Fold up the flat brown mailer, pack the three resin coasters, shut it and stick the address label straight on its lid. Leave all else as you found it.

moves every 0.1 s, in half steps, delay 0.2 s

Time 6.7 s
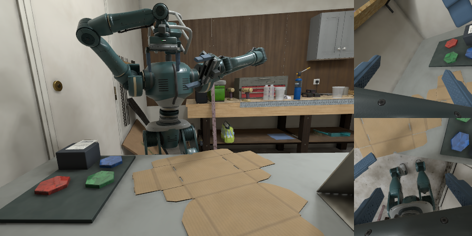C511 R489488436500600500405500469110e414446439 L508498429416524452496587550110e613470500

L477594599468564446500e488498478
L492596588466564445500e485494474
L504596573464562446500e479490472
L515592558463560448500e478492469
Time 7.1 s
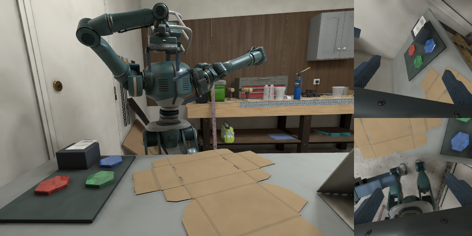C511 R489488436500600499405500469110e414446439 L501516449414548482544587522110e610469495

L525584545462558450500e475488470
L534576533463556452500e475486472
L538568522465554455500e477488473
L541558511466550456500e477492473
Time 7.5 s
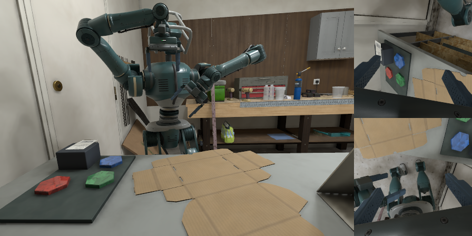C511 R489488436500600500405500469110e414447440 L507537461438578500574558467110e605467489

L542550502467546458500e477490477
L542542493470542462500e478490480
L540534488471540464500e480490481
L535526484474536470500e479492483
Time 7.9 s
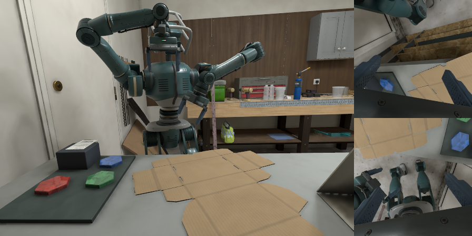C511 R489488436500600500405500469110e414447440 L516548462465594496568523430110e600465484

L529518482477530473500e482492486
L525512480478528474500e484494487
L521510481479526476500e486498486
L517506481483520482500
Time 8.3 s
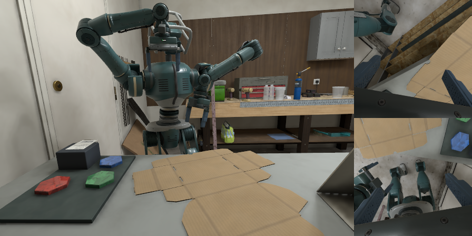C511 R489488436500600500405500469110e414447440 L523553458484597485550495413110e596464481

L514504486486516486500
L512502488488514488500
L506500490491510490500
L503500493496506494500
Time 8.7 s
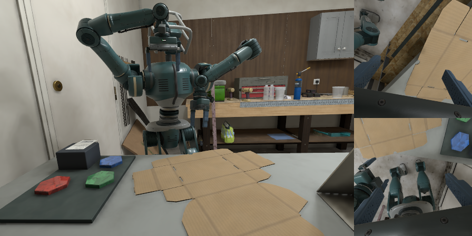C511 R489488436500600499405500469110e414447439 L526554455492597475536479409110e594463479

L502500496
L501500498498500499500
L500500500
hold
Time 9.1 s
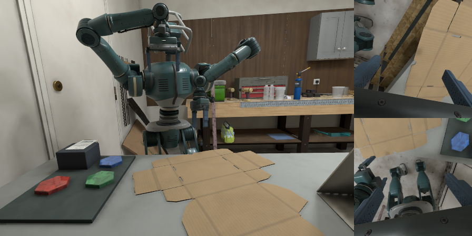C511 R489488436500600500405500469110e414447439 L526554453495596473533476409110e593462478

hold
R514532478500500500490 L500500500500500500460
R529566456 L500500500500500500460
R536588444 L500500500502500501460
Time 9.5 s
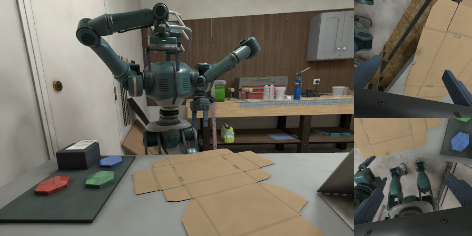C511 R490490435500600499405500469110e415448438 L526554454495596472533476409107e593462478

R539596438e533536466 L500500500502500501460
R539600438501500498500e538538466 L500500500500500500460
R539602438e541544465 L500500500500500500460
R539606438500502500500e544548466 L500500500500500500460
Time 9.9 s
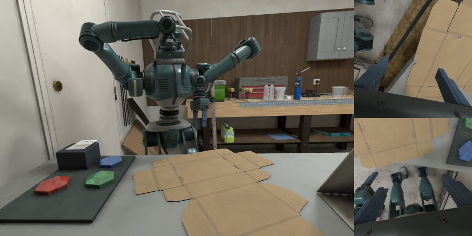C511 R497508423500600500405500469100e423456430 L526554454495596473533476409075e593462478

R538606440500502500500e547552470 L500500500500500500460
R536608444e544556473 L500500500500500500460
R534610445e547558476 L500500500500500500460
R532612448501500498500 L500500500500500500465
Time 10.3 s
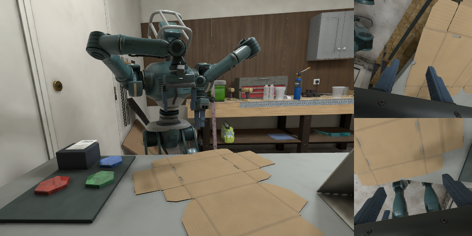C511 R505532410499600500405499470100e433467423 L526554454495596473533476409039e593462478

R531614452
R526614459
R523614466 L499500502
R514608476498502499500
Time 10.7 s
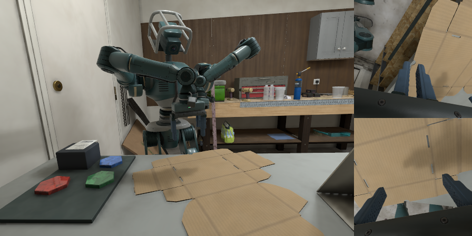C511 R512556399500600501405500469100e444483420 L526554454495596473533476409003e593462478

R509598484
R506572492
R501548498e514522502
R500528500
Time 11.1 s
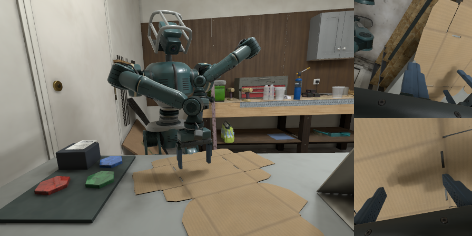C511 R515580394500600500405500469100e450496419 L526554454495596473533476409000e593462478

R500526500
R500528500
hold
hold
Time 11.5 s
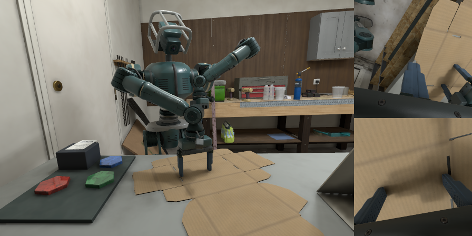C511 R515581394499600499405499470100e451496420 L526554454495596473533476409000e593462478

hold
L502502494
L503502493
L503502493
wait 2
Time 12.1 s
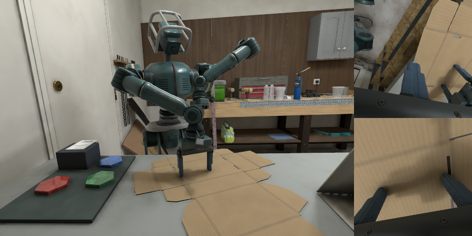C511 R515582394499600499405499470100e451496420 L526554454495596473533476409000e593462478

R501526518
R503522536
R503520555
R503518562
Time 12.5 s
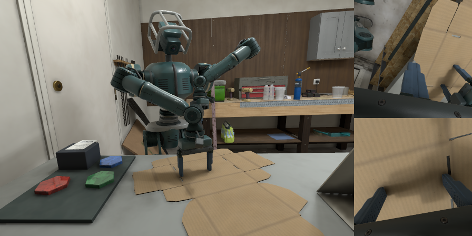C511 R515581396499600498405499470100e451495419 L526554453495596473533476409000e593462478

R499518539
R498518510
hold
hold
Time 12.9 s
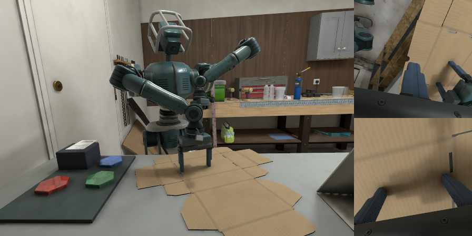C511 R515582402499600498405499469100e450494419 L526554454495596473533476409000e593462478

hold
hold
hold
L498502499
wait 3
L504544500491500496500
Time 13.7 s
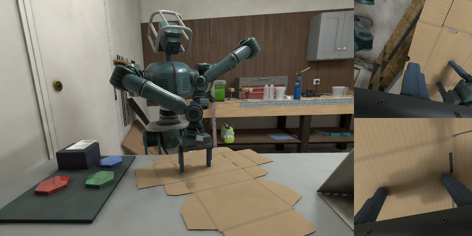C511 R515582402499600499405499469100e450494419 L526554454495596473533476409000e593462478

L506586500481500494500
L505606504479500493500
L506604502479498493500
L504582500484500498500e497602477
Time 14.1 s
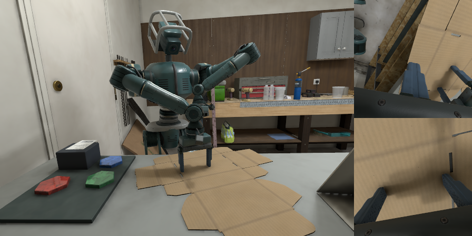C511 R515582402499600499405499469100e450494419 L527569454498593463532465412000e590475470

L504558495e515580500
L507548488e520566510
L505540483e521552513
L505512478e513518510
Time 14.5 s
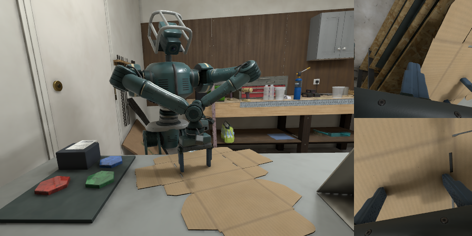C511 R515582402499600499405499469100e450494419 L528584453500590456532458415000e591494468

L507478477e512482507
L507458477e515460511
L508450471498500504500e517454516
L507450462497500507500
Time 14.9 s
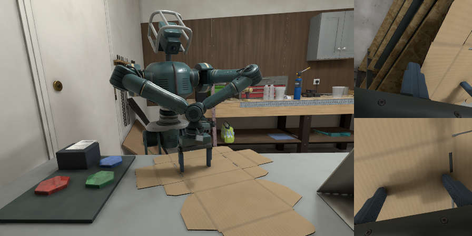C511 R515582402499600498405499470100e450494419 L530582450499590457531459414000e594493470

L508454454494498508500
R498518506 L511464446494498510500
L513472443495500513500
L514482441494500515500e521484524
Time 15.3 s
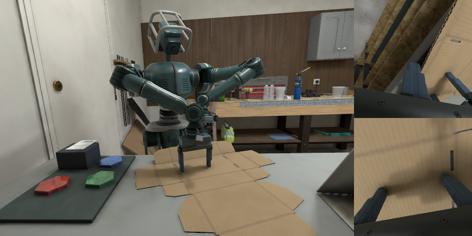C511 R515582401499600498405499470100e450494419 L532573443494589455534460415000e599485475

L513492443494500515500e519498521
L514506445495500513500e522522520
L516514446495498511500e521538517
L517526449497498507500e510534506
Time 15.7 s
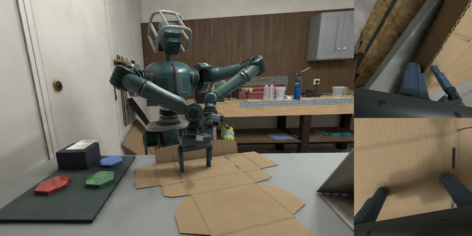C511 R515582401499600498405499470100e450494419 L534570432485586452538460416000e604485480

L514530460e500518496
L500504504502500501500
L487476551504500500500
L479472576506502500500
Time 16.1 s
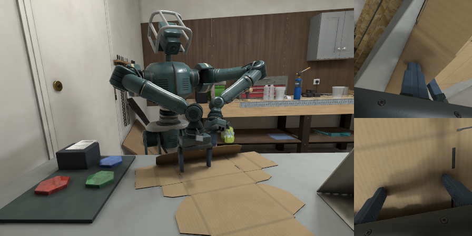C511 R515582401499600498405499470100e450494419 L536573426482585451540461417000e605489481

L483486582508502501510e516496520
L524514577507502499500e538522550
L573536565504502495520e564552596
L600542552e567556632
